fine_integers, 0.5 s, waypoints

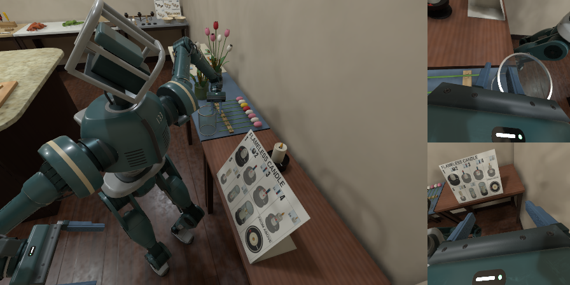R 288 -298 336, 56 68 -48, 78 -63 2, 110. L 16 532 138, 48 -61 -63, -79 -62 0, 34. Base. Camera 591 -271 817, -44 59 -68, 80 60 1
28850,-29813,33553,-21442,-10394,-12914,11000,1597,53166,13807,22875,-11089,10861,3394,0,0,0

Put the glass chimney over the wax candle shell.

28848,-29826,33547,-21440,-10394,-12914,11000,1603,53095,13735,22892,-11087,10852,74,9,2,-2
